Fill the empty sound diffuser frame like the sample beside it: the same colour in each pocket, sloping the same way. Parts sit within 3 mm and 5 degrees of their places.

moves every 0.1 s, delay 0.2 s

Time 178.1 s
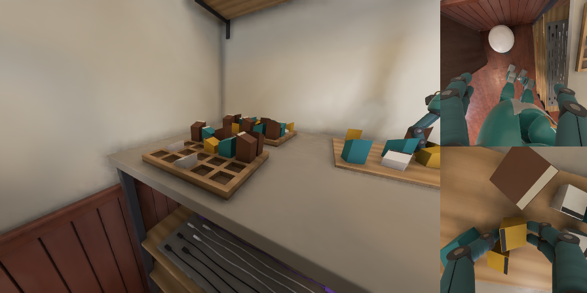C520 R638532341500600499595500470038t500472646i512527647m488527647e627445273 L439477254500600500571500570126t500575645i512426647m488426647e376432217 E474520

Rt500504499i500497499m500497499
Rt500508497i500495498m500495498
R500498500t500511497i500492498m500493498
R500489500t500510497i500493498
R500478500t500510497i500492498m500492498
R500465500
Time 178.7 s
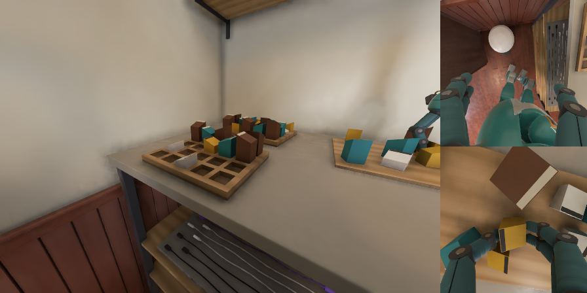C520 R638532341500600499595500470034t500474645i512525646m488525646e627445273 L439477254500600500571500570126t500575645i512426647m488426647e376432217 E474520

R496456500
R477458500500501500500e502497489
R457467501500502500500e501498494
R442479502500502500500e500499500
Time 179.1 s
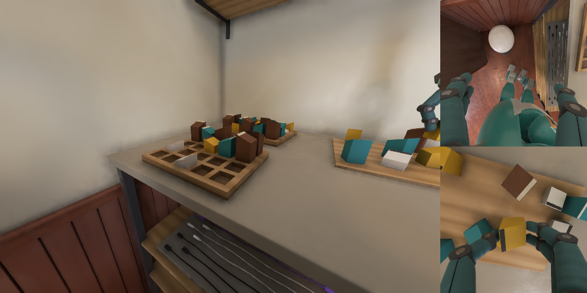C520 R637516341500600500595500469033t500475645i512525646m488525646e628443269 L439477254500600500571500570126t500575645i512426647m488426647e376432217 E474520

R436489501500503500500e498499506
R434496501500503501500e496499513
R434499501499503501500e495500518
R434499502499503501500e493501523
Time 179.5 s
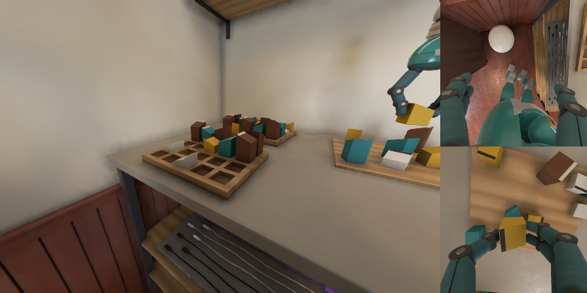C520 R612508341501600500594499466033t500475645i512525646m488525646e628442268 L439477254500600500571500570126t500575645i512426647m488426647e376432217 E474520

R434500502500503501500
R434500501500504501500
R434499501500504501500
R434500501500503501500
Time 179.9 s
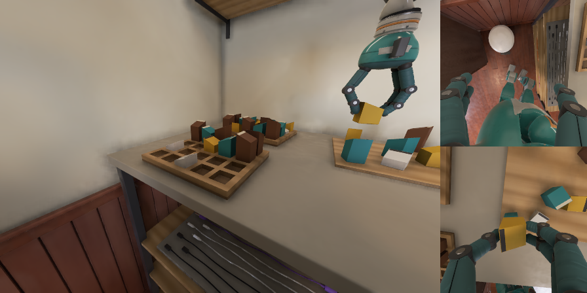C520 R584507342501600500592499462033t500475645i512525646m488525646e625442277 L439477254500600500571500570126t500575645i512426647m488426647e376432217 E474520

R434500501500503501500
R434500501500504500500
R434499501500504500500e465502542
R434499501500504501500e460500540
